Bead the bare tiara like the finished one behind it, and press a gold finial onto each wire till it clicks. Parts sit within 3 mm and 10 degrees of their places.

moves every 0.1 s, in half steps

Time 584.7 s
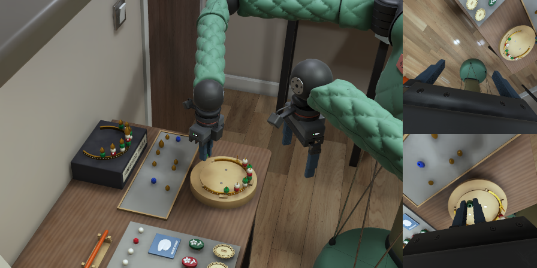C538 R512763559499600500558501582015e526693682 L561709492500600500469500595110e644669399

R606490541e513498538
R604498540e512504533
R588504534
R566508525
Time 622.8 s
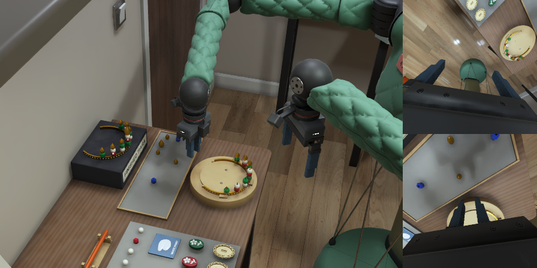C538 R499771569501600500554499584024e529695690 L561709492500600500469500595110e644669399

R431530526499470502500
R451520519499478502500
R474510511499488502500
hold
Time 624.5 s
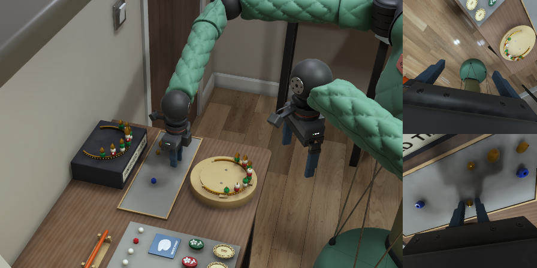C538 R488783573500600500539500592024e530700689 L561709492500600500469500595110e644669399

hold
hold
hold
R503494499e495496487
R513478490
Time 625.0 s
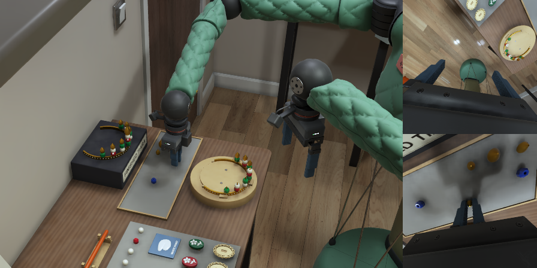C538 R488783573500600500539500592013e530700689 L561709492500600500469500595110e644669399

R525456476500498500500
R544444455
R560438438500496500500
R571444427500494500500
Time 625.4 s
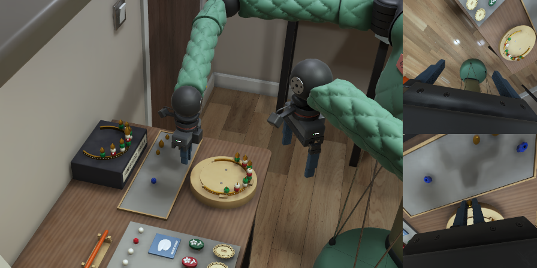C538 R497772562500600500537500593013e527696685 L561709492500600500469500595110e644669399

R575446422500494500500
R576456421500496500500
R578464420500496500500e479490424
R579476418498494499500
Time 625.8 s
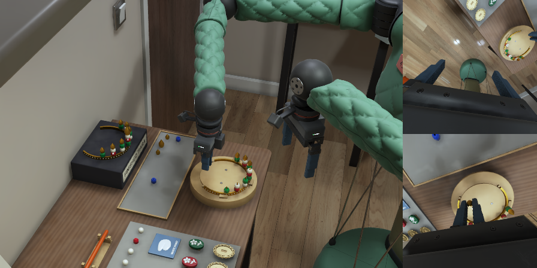C538 R513764546500600500534500594013e524693673 L561709492500600500469500595110e644669399

R578484420498494499500
R562498437500496500500
R547506452
R525506476
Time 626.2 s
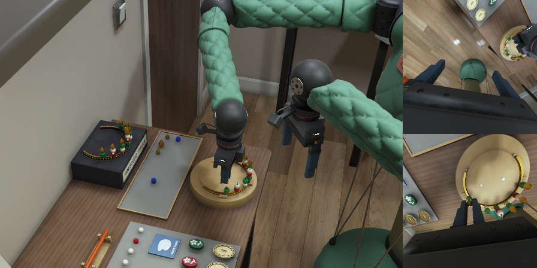C538 R524764534500600501531500595013e521693659 L561709492500600500469500595110e644669399

hold
hold
hold
R504506502
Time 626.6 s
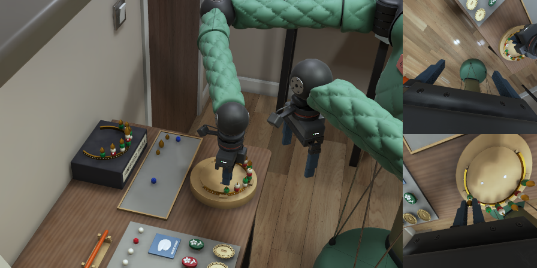C538 R525765532500600500531500595013e521694658 L561709492500600500469500595110e644669399

R506516500
R504522502
R501520503
R501518503
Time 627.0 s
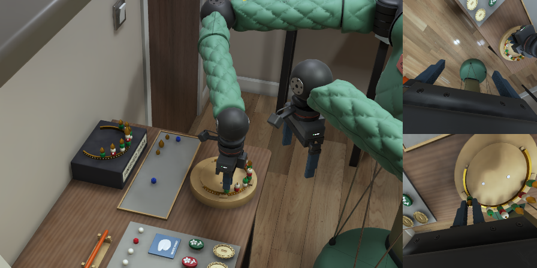C538 R525769532500600500531500595013e521696657 L561709492500600500469500595110e644669399

R501514503
R501514503
R501520503
hold
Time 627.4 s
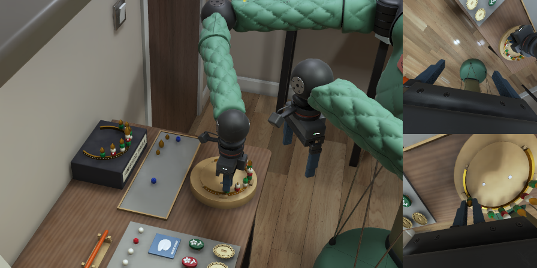C538 R525770532499600500531500595013e521697657 L562708492500600500469500595110e644669399

R501518503
hold
hold
R501504503
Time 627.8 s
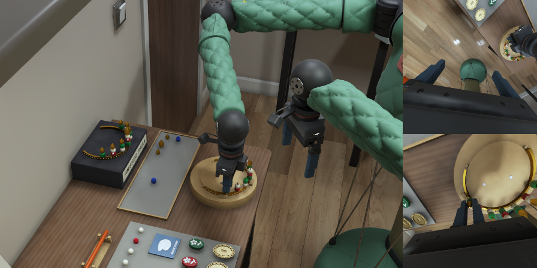C538 R525771532500600500531500595013e521698657 L561709492500600500469500595110e644669399

R501498503
R501492503
R499488502
hold
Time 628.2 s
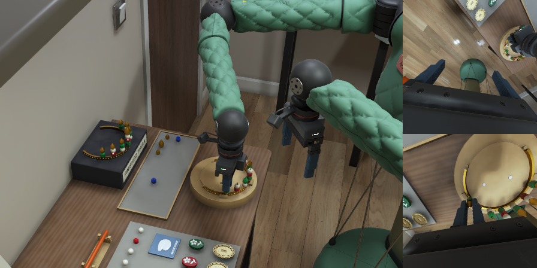C538 R525770532500600500531500595013e521697657 L561709492500600500469500595110e644669399

hold
R503496503
hold
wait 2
R501494503
